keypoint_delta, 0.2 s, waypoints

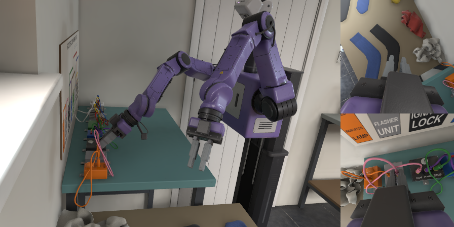R -206 451 961, -68 71 -17, -24 0 97, 10. L 109 356 678, -20 84 -51, -93 1 38, 20. Base. Camera 1349, 3 31 95, 99 -11 0

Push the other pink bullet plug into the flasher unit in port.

R499501500500501510504501491 L500500501500500499500500498 B500500500
